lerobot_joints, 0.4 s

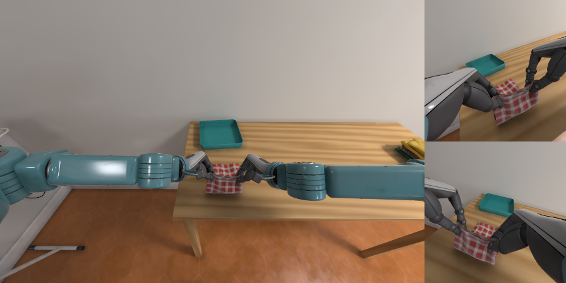R joints 86 51 -99 133 27 -59 114, 456 -85 105, 4 50 -86, 100 -8 0, 0, tips 12 37 125, 17 49 125, 4 50 126. L joints 84 37 -94 124 32 -60 107, 462 3 106, -4 -50 -87, -100 8 0, 0, tips 14 -39 125, 20 -51 126, 4 -50 125. Torso joints 251. Base. Head 0 43. Camera 174 0 531, 73 0 -68, 0 -100 0
{"right_j1.pos": 86.5, "right_j2.pos": 50.9, "right_j3.pos": -98.8, "right_j4.pos": 132.7, "right_j5.pos": 27.3, "right_j6.pos": -59.2, "right_j7.pos": 114.0, "right_grip.pos": 0, "right_thumb_x.pos": 11.6, "right_thumb_y.pos": 37.5, "right_thumb_z.pos": 125.3, "right_index_x.pos": 17.2, "right_index_y.pos": 49.4, "right_index_z.pos": 124.9, "right_middle_x.pos": 4.1, "right_middle_y.pos": 49.6, "right_middle_z.pos": 126.3, "left_j1.pos": 83.7, "left_j2.pos": 36.6, "left_j3.pos": -93.7, "left_j4.pos": 123.8, "left_j5.pos": 31.5, "left_j6.pos": -59.6, "left_j7.pos": 106.7, "left_grip.pos": 0, "left_thumb_x.pos": 14.2, "left_thumb_y.pos": -39.1, "left_thumb_z.pos": 125.1, "left_index_x.pos": 20.0, "left_index_y.pos": -50.9, "left_index_z.pos": 125.7, "left_middle_x.pos": 3.9, "left_middle_y.pos": -49.8, "left_middle_z.pos": 124.8, "t1.pos": 251.5, "forward.pos": 0.0, "left.pos": 0.0, "turn_left.pos": 0.0, "pan.pos": 0.1, "tilt.pos": 43.1}

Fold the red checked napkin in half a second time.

{"right_j1.pos": 87.0, "right_j2.pos": 50.8, "right_j3.pos": -98.8, "right_j4.pos": 131.6, "right_j5.pos": 29.3, "right_j6.pos": -58.2, "right_j7.pos": 112.9, "right_grip.pos": 0, "right_thumb_x.pos": 16.9, "right_thumb_y.pos": 61.0, "right_thumb_z.pos": 116.6, "right_index_x.pos": 19.7, "right_index_y.pos": 35.5, "right_index_z.pos": 119.1, "right_middle_x.pos": 4.5, "right_middle_y.pos": 42.1, "right_middle_z.pos": 122.2, "left_j1.pos": 85.2, "left_j2.pos": 36.3, "left_j3.pos": -94.8, "left_j4.pos": 122.7, "left_j5.pos": 33.4, "left_j6.pos": -58.6, "left_j7.pos": 106.7, "left_grip.pos": 0, "left_thumb_x.pos": 17.1, "left_thumb_y.pos": -61.4, "left_thumb_z.pos": 116.6, "left_index_x.pos": 19.1, "left_index_y.pos": -35.8, "left_index_z.pos": 119.1, "left_middle_x.pos": 4.5, "left_middle_y.pos": -44.8, "left_middle_z.pos": 122.1, "t1.pos": 251.4, "forward.pos": 0.0, "left.pos": 0.0, "turn_left.pos": 0.0, "pan.pos": 0.1, "tilt.pos": 43.1}
